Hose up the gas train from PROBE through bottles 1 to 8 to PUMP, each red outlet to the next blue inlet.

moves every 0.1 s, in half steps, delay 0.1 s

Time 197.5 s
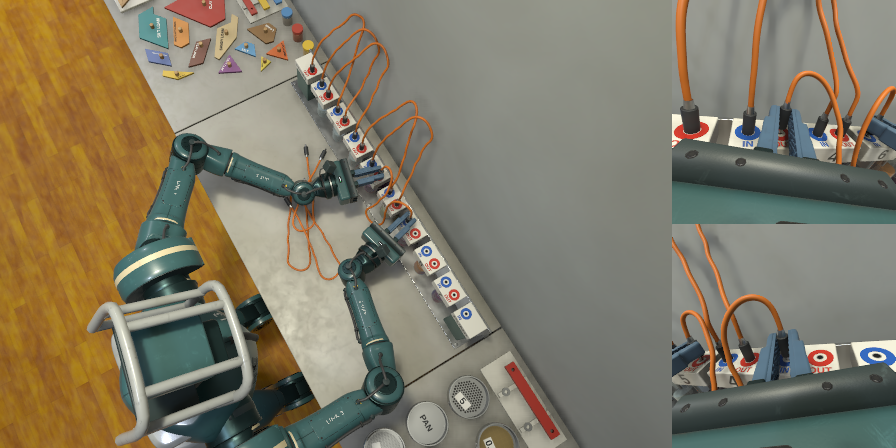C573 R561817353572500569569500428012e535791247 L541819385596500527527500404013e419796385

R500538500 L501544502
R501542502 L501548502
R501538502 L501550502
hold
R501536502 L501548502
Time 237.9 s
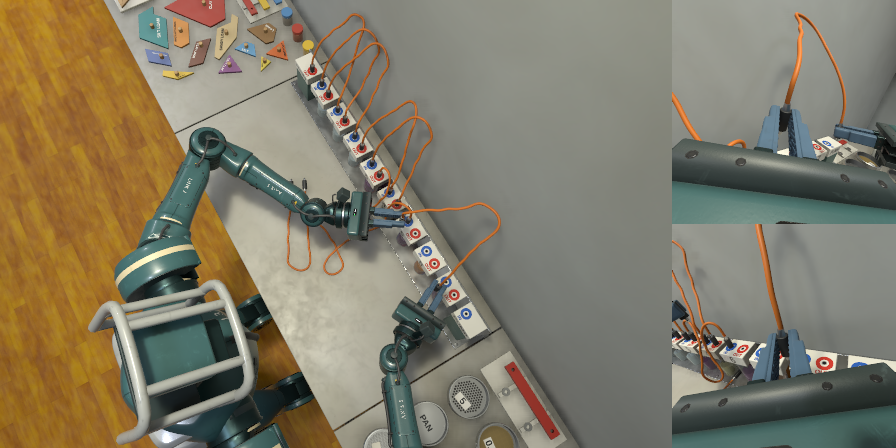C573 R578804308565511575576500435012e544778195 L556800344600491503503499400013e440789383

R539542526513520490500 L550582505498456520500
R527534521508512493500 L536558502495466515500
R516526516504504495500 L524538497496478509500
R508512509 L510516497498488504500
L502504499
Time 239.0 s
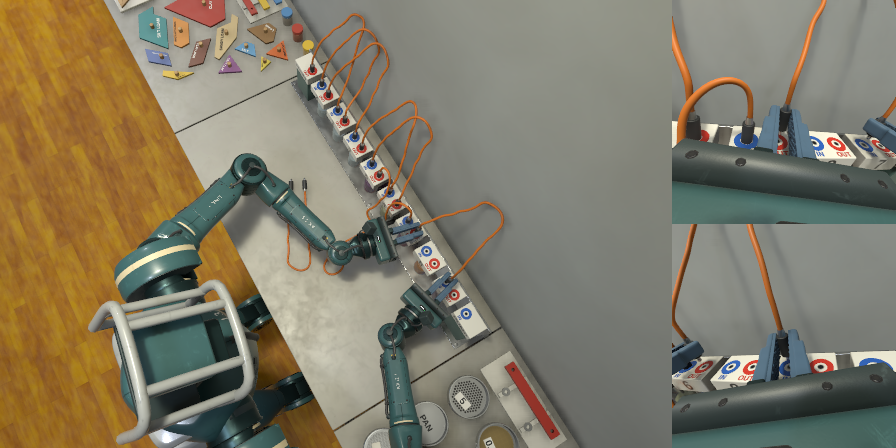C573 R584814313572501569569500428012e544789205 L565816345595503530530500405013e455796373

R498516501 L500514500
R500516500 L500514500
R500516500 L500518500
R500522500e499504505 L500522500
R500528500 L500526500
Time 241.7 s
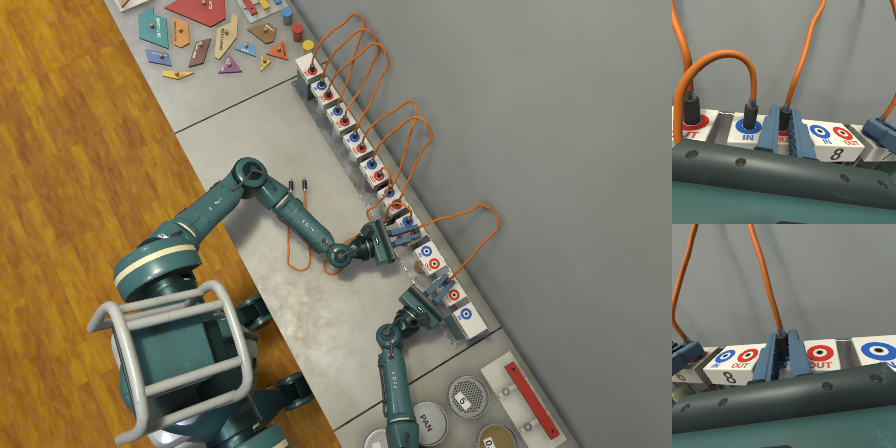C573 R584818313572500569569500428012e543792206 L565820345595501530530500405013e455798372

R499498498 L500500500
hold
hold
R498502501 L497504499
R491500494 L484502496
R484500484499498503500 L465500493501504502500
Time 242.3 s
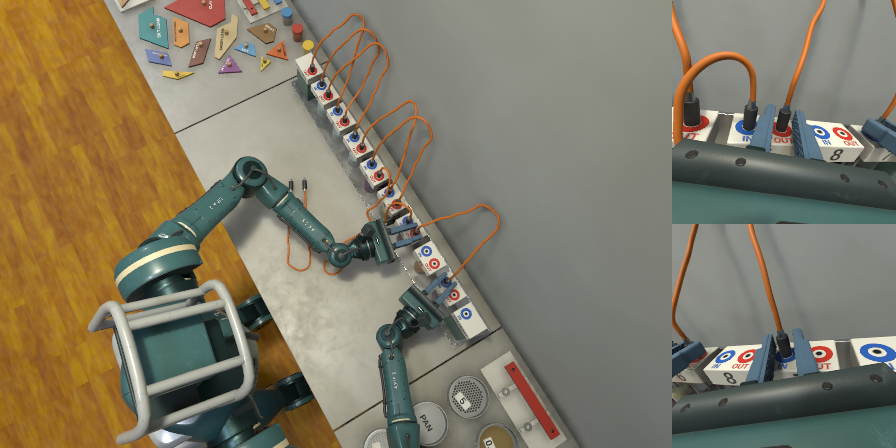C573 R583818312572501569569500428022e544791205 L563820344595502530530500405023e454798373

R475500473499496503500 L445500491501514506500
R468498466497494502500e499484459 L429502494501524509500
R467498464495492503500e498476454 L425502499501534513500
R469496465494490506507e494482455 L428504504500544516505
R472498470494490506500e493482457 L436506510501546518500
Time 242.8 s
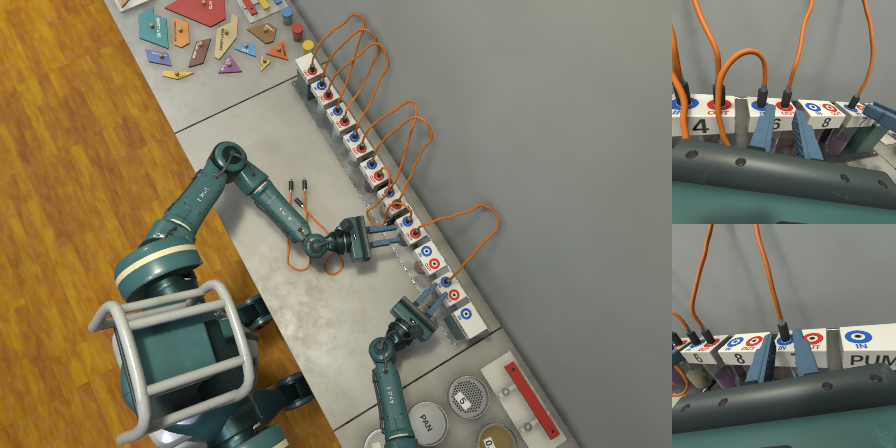C573 R576817304569505573573500431023e543787194 L547820343599510510509502400023e434790384

R478498476494490506500e493482462 L445508514504546519500
R483498480492492507500 L453508515504544519500
R486498480491492505500 L456508520507542519500
R487498482493490504500 L459506520509542518500
R487498482494490506500 L460508519509540518500
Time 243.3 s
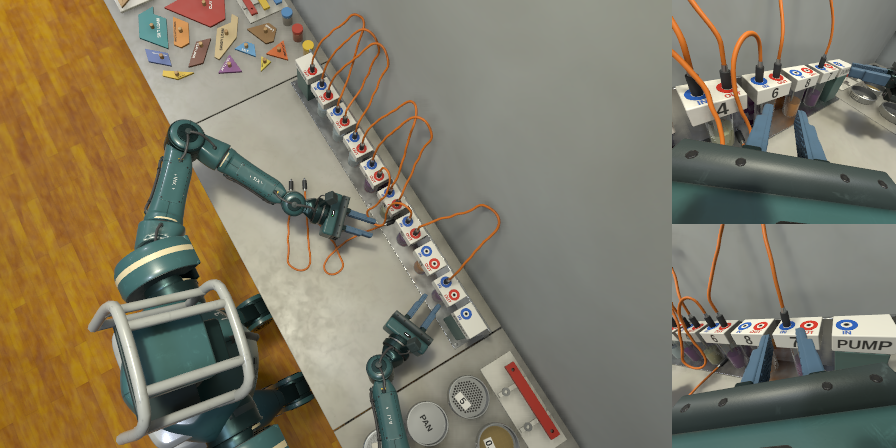C573 R570816297561514578579500439029e541782185 L531822348589530466464504407028e415782389

R487498482492490507500 L459510520510542520500
R489496481491490505500 L456508524512544521500
R488496479490488506500 L452510529515546521500
R487494478491486508500 L447510532518548522500
R486494476488482507500 L439512539524550525500
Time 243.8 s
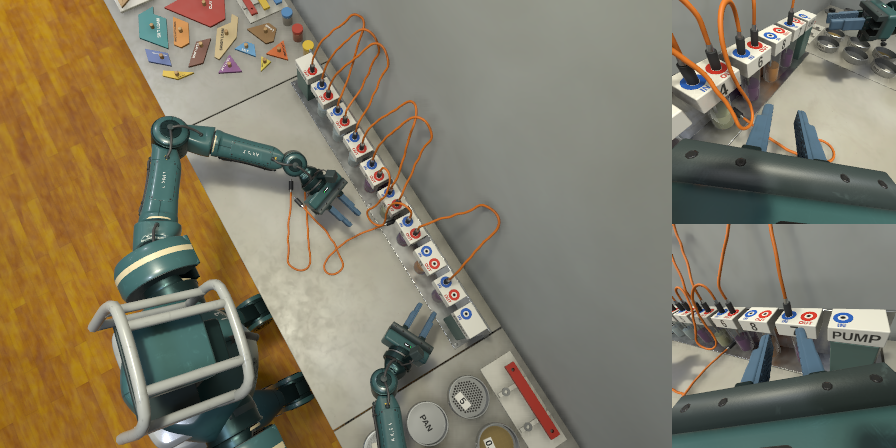C573 R566815292550525583585500448029e538776177 L518825356561551439428503431028e412779389

R485494472488476507500 L430514547533552527500
R483490464490470506500 L419516556542550531500
R481486458491464505500 L412518563547548532500
R481484458497460502500 L414520563550538528500
R483484456504458500500 L421522562550530526500e487472501
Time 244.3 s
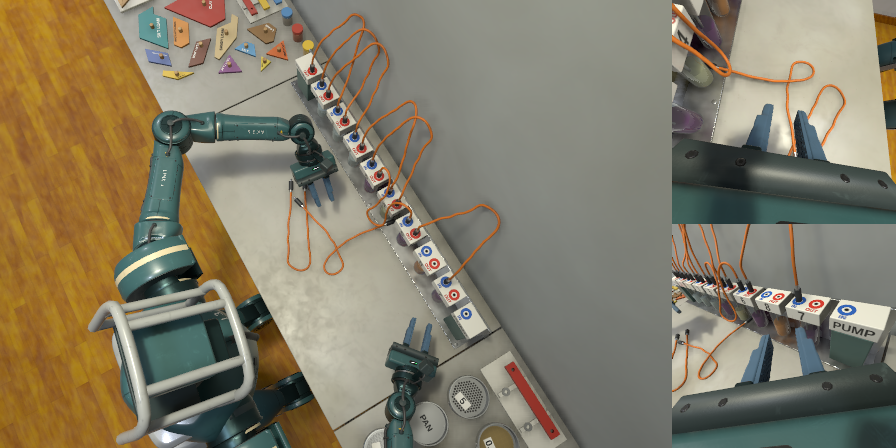C573 R562812282523533591597501476029e530768164 L496829371516584449405499469028e414772389

R483486456510456501500 L434522556549526519500
R483486456514456501500 L446524549545524513500
R483482456520456502500 L453530542542522507500
R483482456521456504500 L465534535539522502500
R483482456518458503500 L477536528532522499500
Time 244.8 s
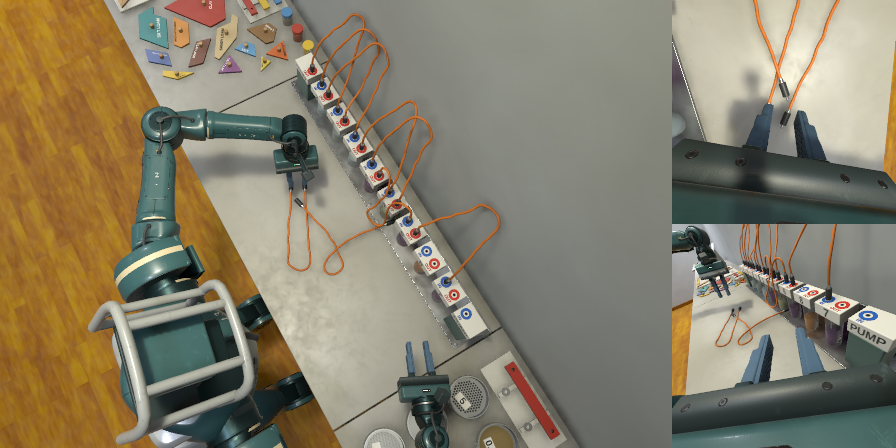C573 R558808270487521597599502513029e526775159 L482835384499599483401497488028e408770389

R483484461515462502500 L485538521524518497500
R488488468510470501500 L492536514514512496500
R490492476504478500500 L497532507508508498500
R493498488502488499500 L498518501
R498500497 L499506498
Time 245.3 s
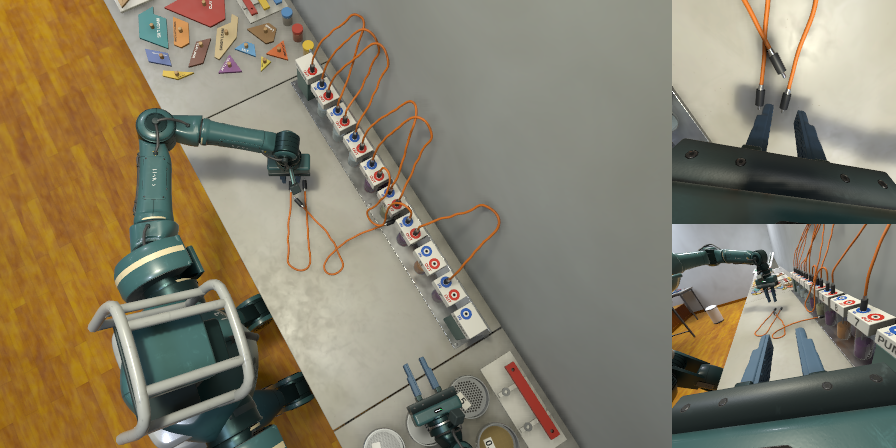C573 R554805261460512591591500541029e527776161 L479845388500600500400500501028e406771389

hold
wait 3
R500502500
R501504502
hold
hold
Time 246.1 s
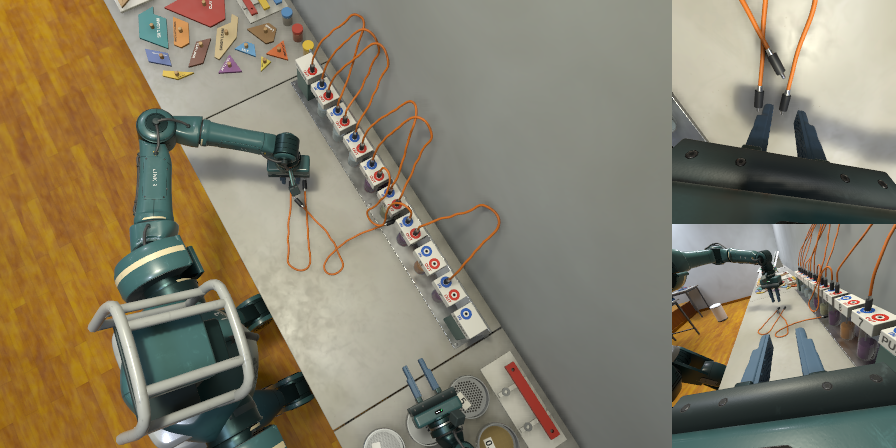C573 R555806261460512591591500541029e528776161 L479845388500600499400500501028e406771389

hold
L500526500
L498550501
L497552499
L497540499
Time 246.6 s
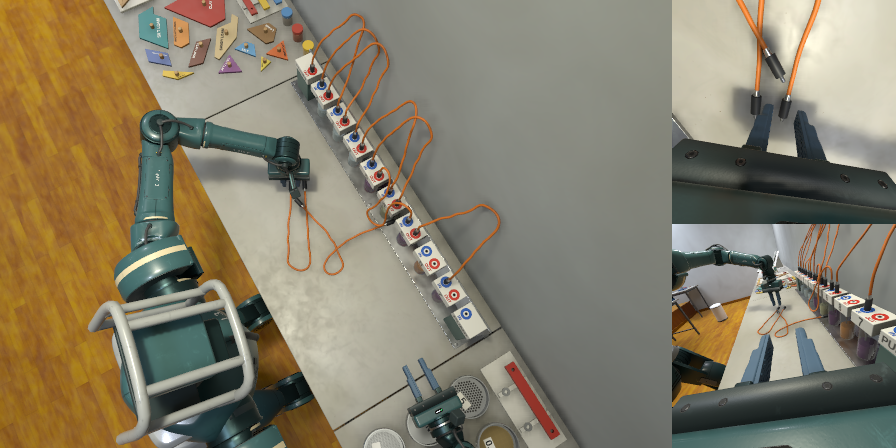C573 R555806261460512591591500541029e528776161 L479854388500600499400500501028e407774389

L498530501
L500522500
L500514500
L500506500
hold
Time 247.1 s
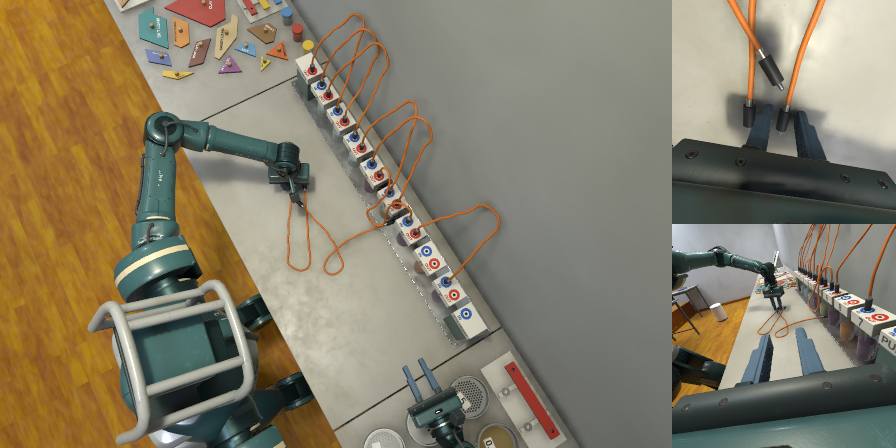C573 R555805261460512591591500541029e528776161 L478858388500600500400500501028e409775389

L500504500500500500472
hold
hold
hold
hold
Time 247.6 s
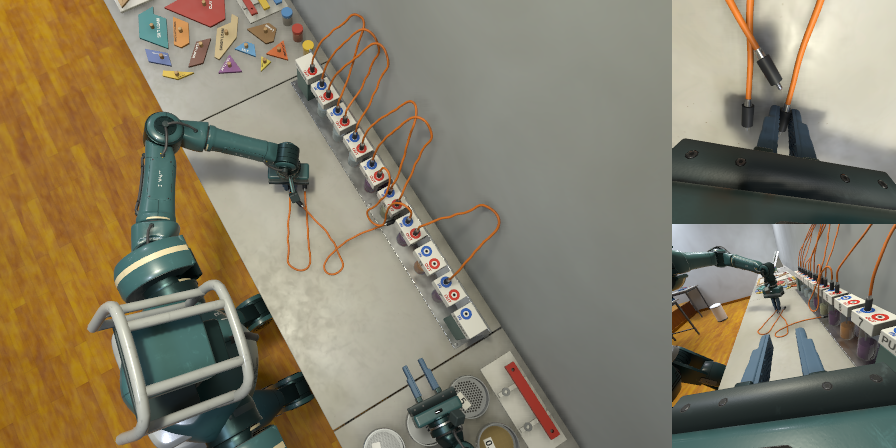C573 R554806261460512591591500541029e528776161 L478858388499600500400499501013e409775389

hold
L507486500499498498500e498488501
L512462497
L515432491493496500500
L517410482487494501500
L525396471479492501500
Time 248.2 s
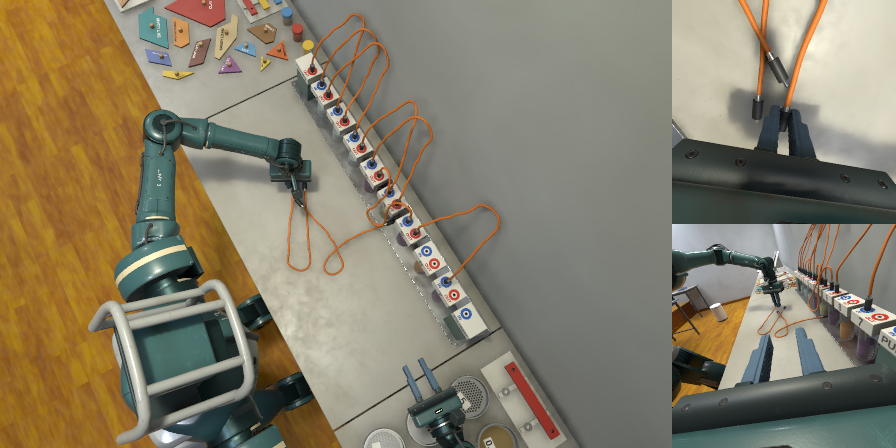C573 R555806261460512591591500541029e528776161 L482844386500600494400500497013e408771389

L531390458471490499500
L532390445463490497500
L533394438458488497500e513476499
L535400430455486495500
L537404422451486492500
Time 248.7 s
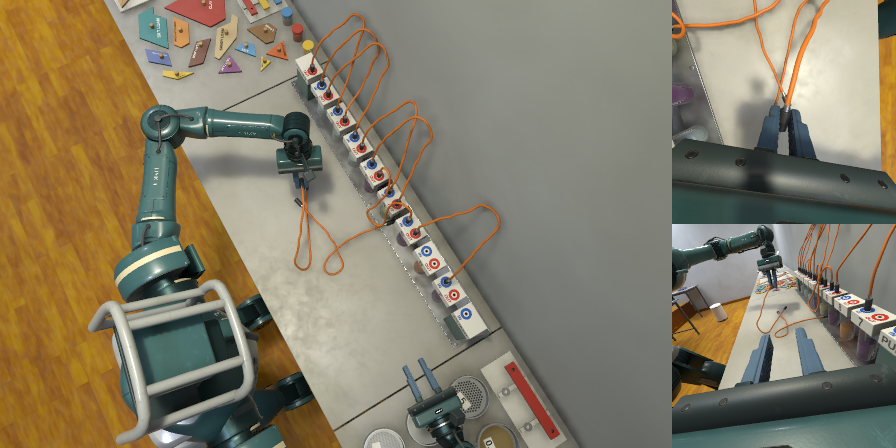C573 R555806261460512591591500541029e528776161 L491814370506592461401501486013e412765389

L534408417450484491500
L534410414449480489500
L534414409449478489500
L533416408452476487500e488500500
L531418409458470485500e478494499
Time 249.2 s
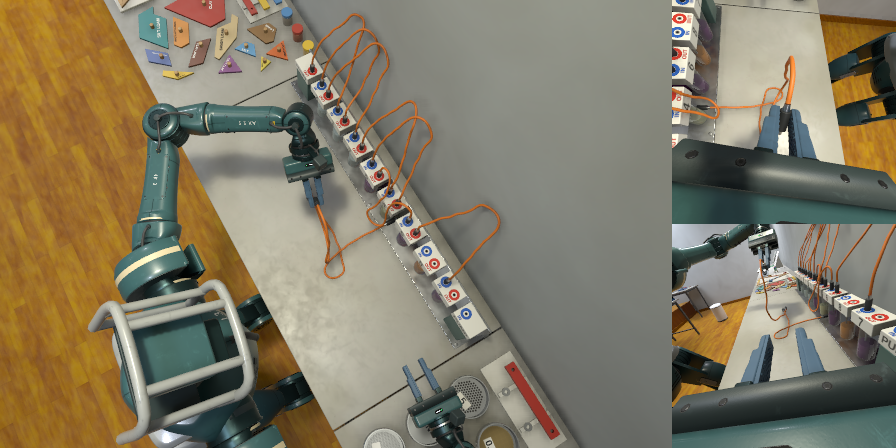C573 R555806261460512591591500541029e528776161 L501790346526564427406500466013e412765389

L529416408463464485500
L524412413471460487500
L521406419480460491500
L515398432491462494500
L510388447498466497500
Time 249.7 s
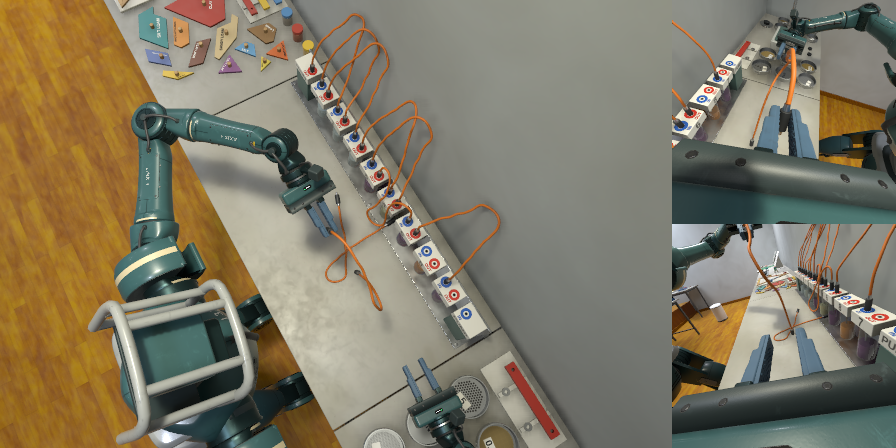C573 R555806261460512591591500541029e528776161 L507767325555544429422498438013e408760388

L507382465502474499500e515430486
L504380479504482502500e519426481
L501388490504488502500e521436480
L500402493504492502500e521446480
L501426497501494502500
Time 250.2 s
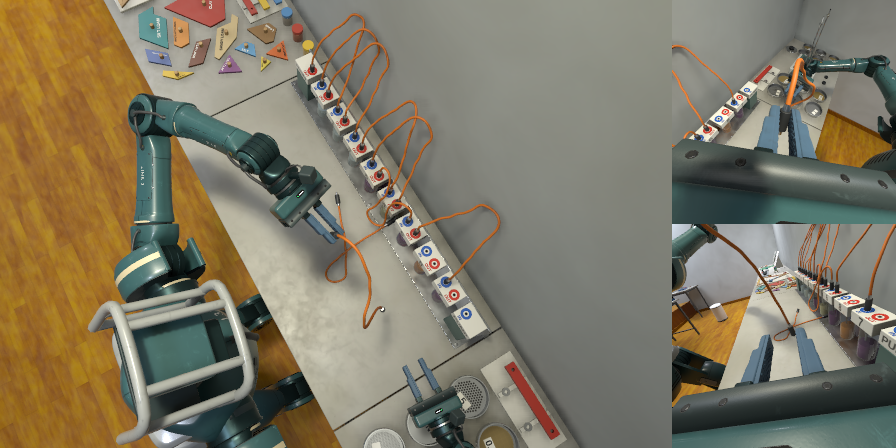C573 R555805261460512591591500541029e528776161 L509735318567546442435500424013e414741383

L500448500
L500474500
L500494500
hold
L500500500
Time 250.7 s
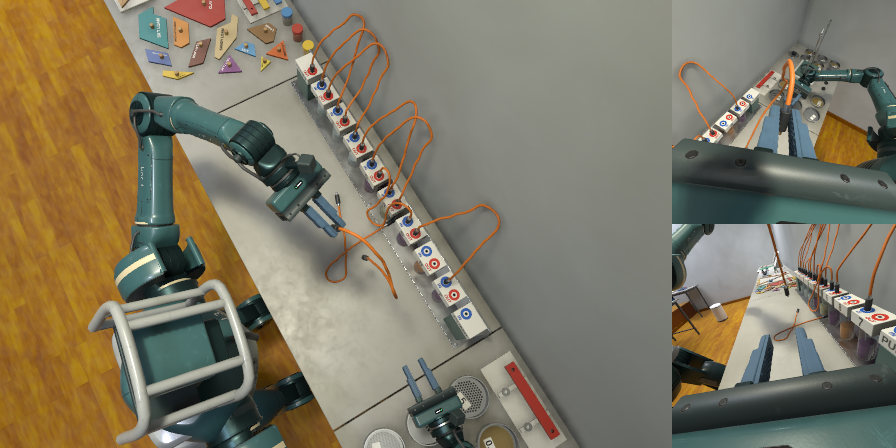C573 R555806261460512591591500541029e528776161 L509726318568547444437500423013e416738382

hold
hold
hold
hold
hold
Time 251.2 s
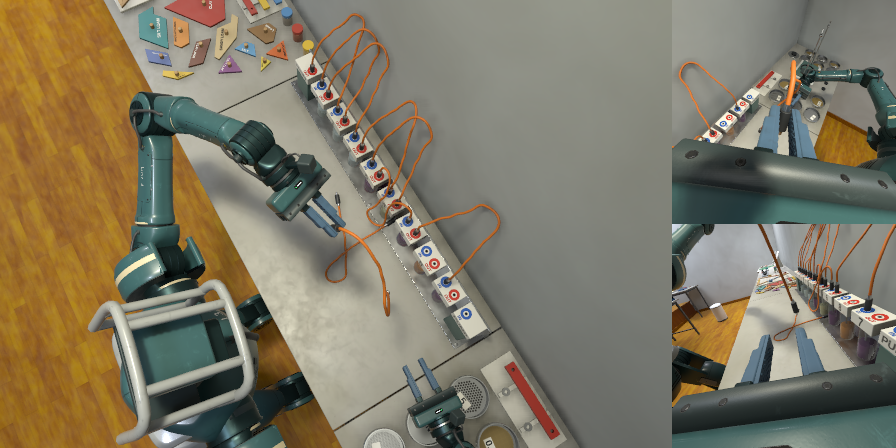C573 R555806261460512591591500541029e528776161 L509726318568547444437500423013e416738382

hold
hold
hold
hold
hold
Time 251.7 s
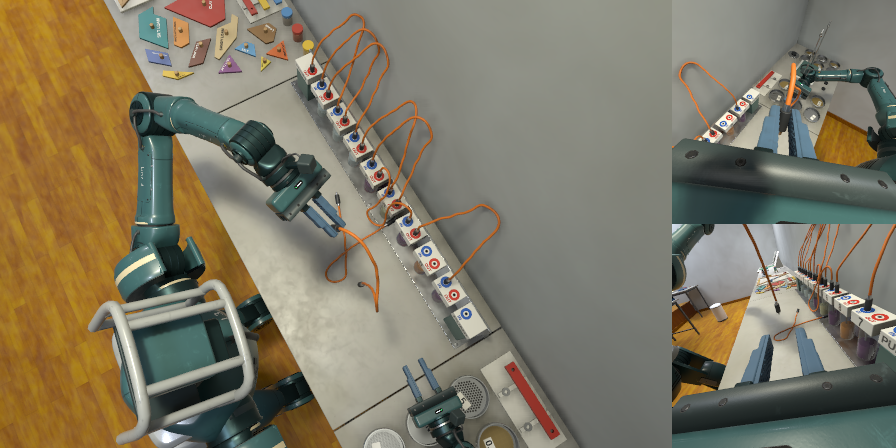C573 R555806261460512591591500541029e528776161 L509726318568547444437500423013e416738382

hold
hold
hold
hold
hold
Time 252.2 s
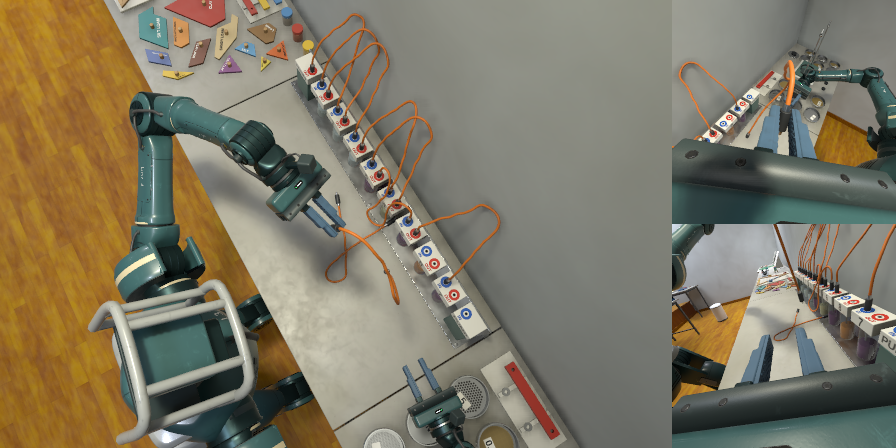C573 R555806261460512591591500541029e528776161 L509726318568547444437500423012e416738382

hold
hold
hold
hold
hold
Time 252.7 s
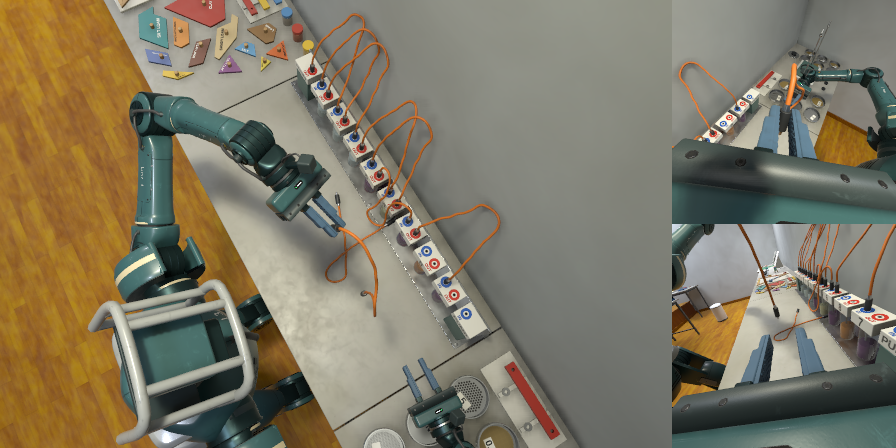C573 R555806261460512591591500541029e528776161 L509726318568547444437500423012e416738382

hold
hold
hold
hold
hold
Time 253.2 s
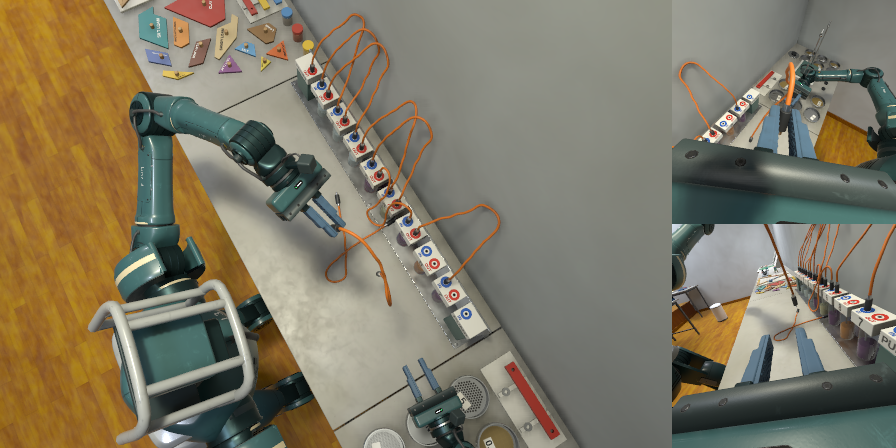C573 R555806261460512591591500541029e528776161 L509726318568547444437500423012e416738382

hold
hold
hold
hold
hold
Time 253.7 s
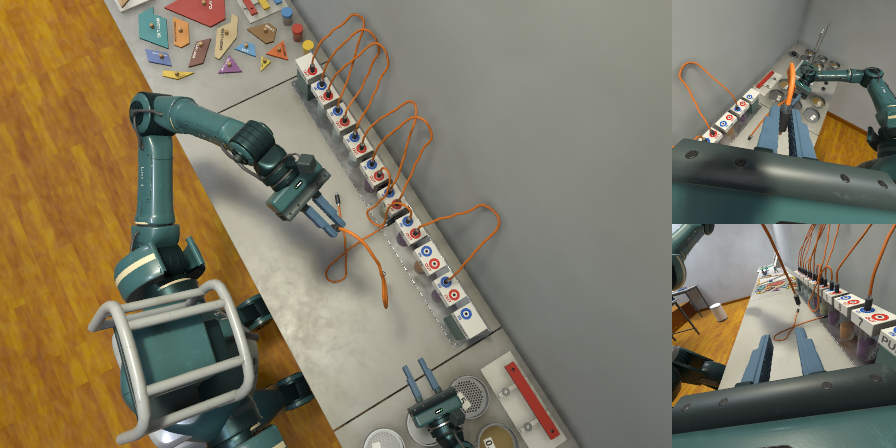C573 R555806261460512591591500541029e528776161 L509726318568547444437500423012e416738382

hold
hold
hold
hold
hold
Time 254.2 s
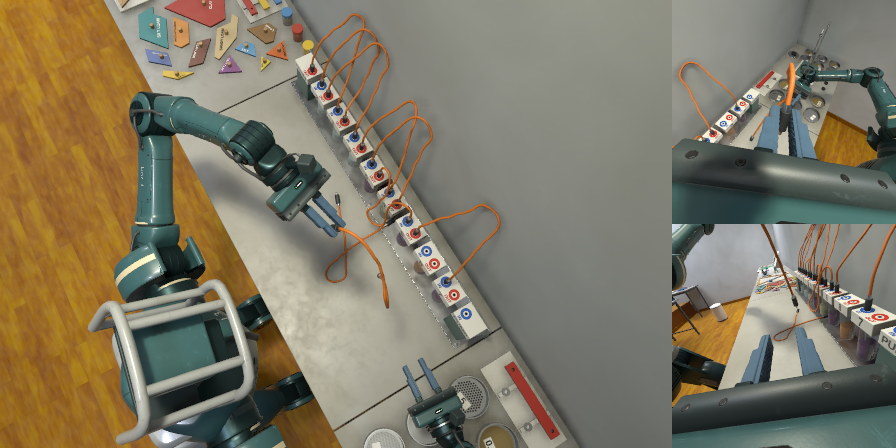C573 R555806261460512591591500541029e528776161 L509726318568547444437500423012e416738382

hold
hold
hold
hold
hold
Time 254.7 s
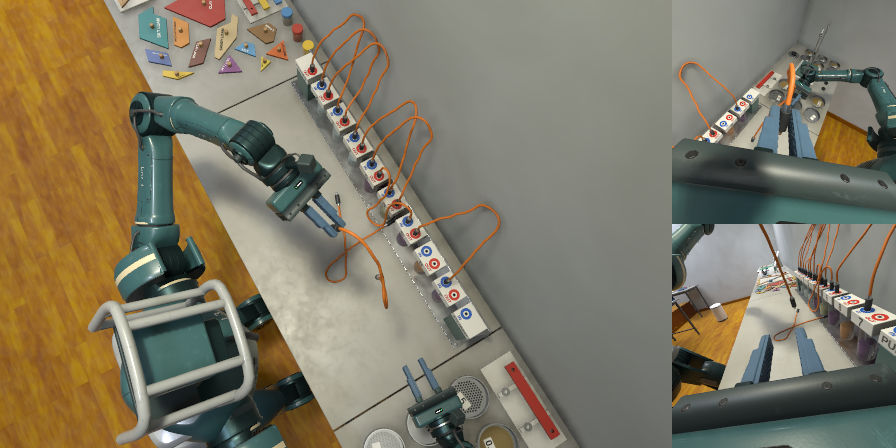C573 R555806261460512591591500541029e528776161 L509726318568547444437500423012e416738382

hold
hold
hold
hold
hold
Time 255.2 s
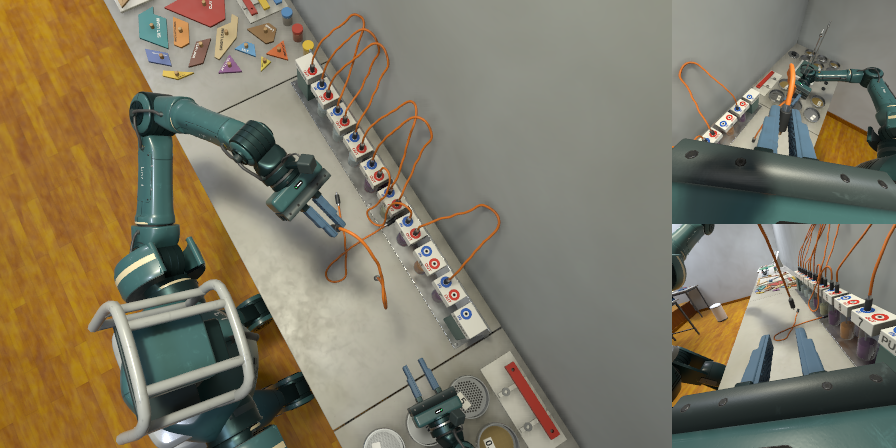C573 R555806261460512591591500541029e528776161 L509726318568547444437500423012e416738382

hold
hold
hold
hold
hold
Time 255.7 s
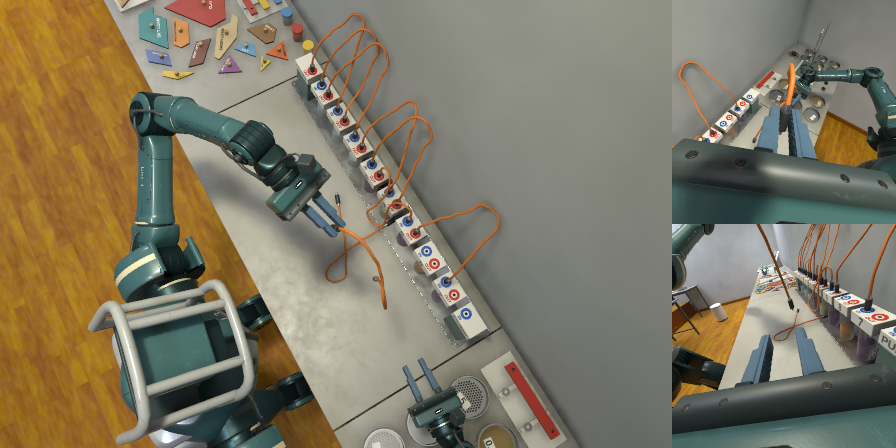C573 R555806261460512591591500541029e528776161 L509726318568547444437500423012e416738382

hold
hold
hold
hold
hold
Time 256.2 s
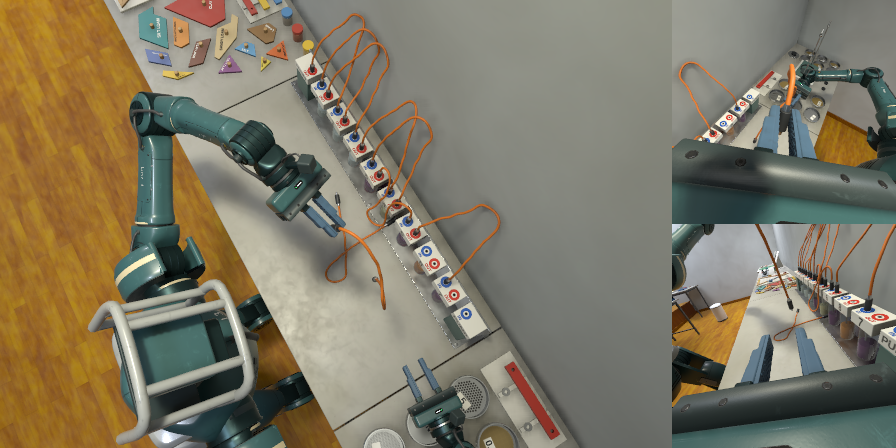C573 R555806261460512591591500541029e528776161 L509726318568547444437500423012e416738382

hold
hold
R493506516503500501500
R488514535507500500500
R480520556514502501500e523516530
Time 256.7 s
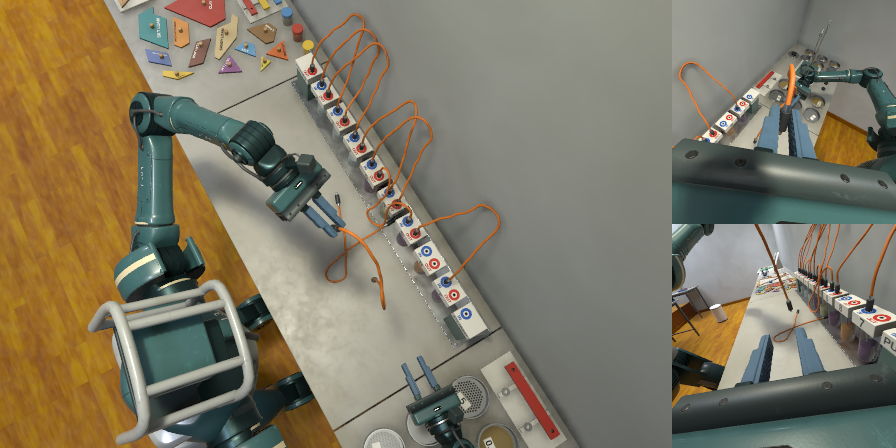C573 R553808267460508591591498540029e529777163 L509726318568547444437500423012e416738382

R474526577517502501500e527526540
R467530592519502500500e533536555
R465530601522504501500
R467524597517504501500
R469516584513504502500
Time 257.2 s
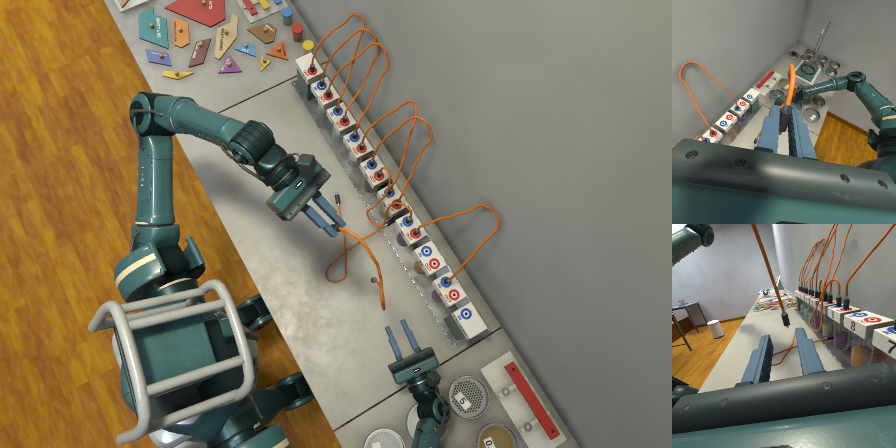C573 R544815292462492592592493538029e537788178 L509726318568547444437500423012e416738382

R475506564507502500500
R484502543504502500500
R492500521
hold
hold
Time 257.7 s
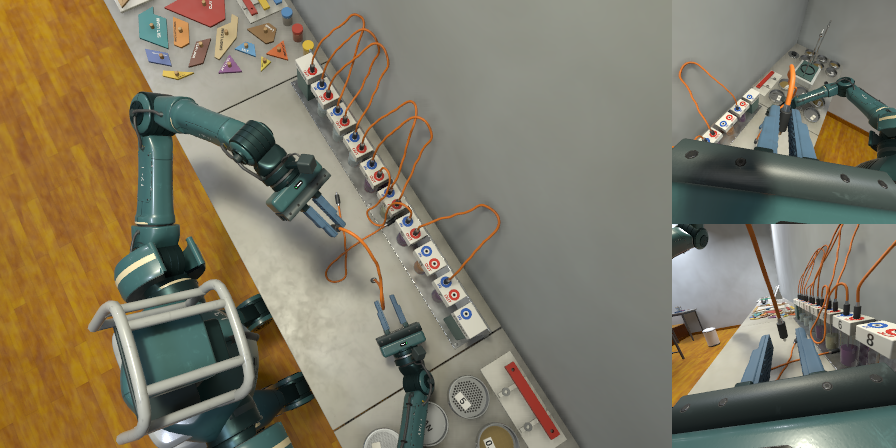C573 R541815300463489592593492536029e538793185 L509726318568547444437500423012e416738382

hold
hold
R493504511e504498511
R484508524
R482506532498500501500
R484502531
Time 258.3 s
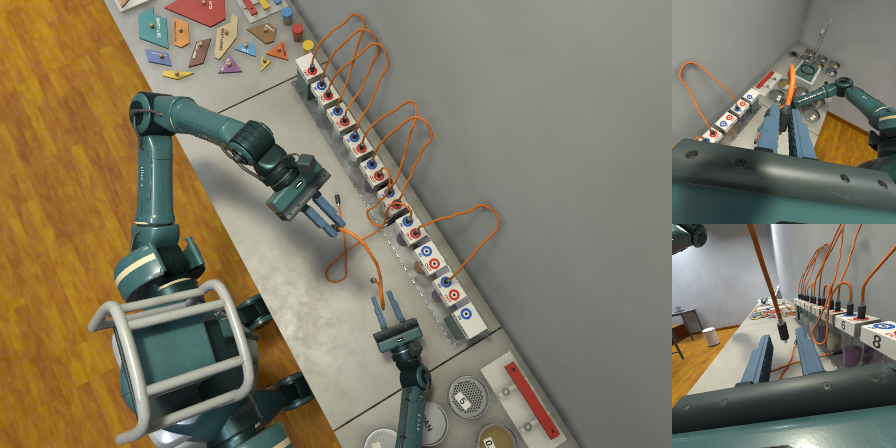C573 R538817305463489592593492537029e539794188 L509726318568547444437500423012e416738382

R485498533
R486498534
R489498528
R491498520
R496498512
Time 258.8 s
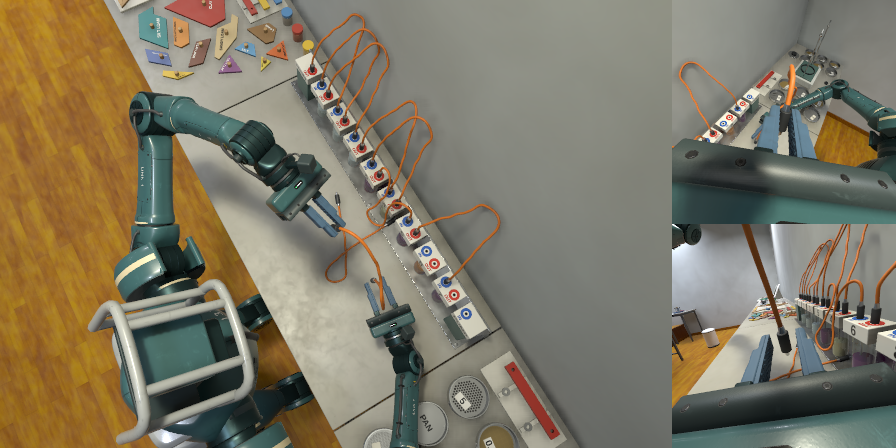C573 R534816313463490592593492537029e540796194 L509726318568547444437500423012e416738382

R497498507
hold
hold
R500500500500500500470
hold
hold
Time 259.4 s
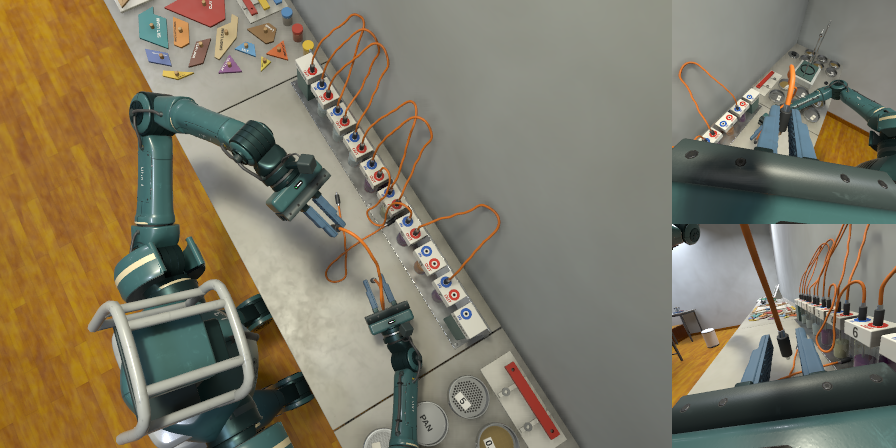C573 R534816313463490592593492537019e540796194 L509726318568547444437500423012e416738382

hold
hold
hold
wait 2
R510496497493506497500 L511514503499502498500
R520490495483512491500 L525532506495504496500
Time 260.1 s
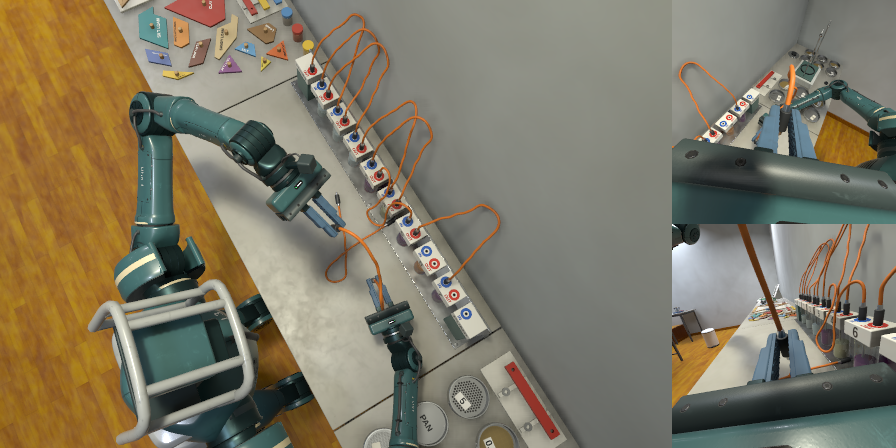C573 R535815313464492593593492535012e540795193 L510727318568546443436500423012e416739382

R532486490472520489500 L541554510490504495500
R539482488466528490500 L552570513488504491500
R545478485465532493500 L557578513488504488500
R545478482465534496500 L559582513487502487500
R547478481469538500500 L562586514485496483500e514552512
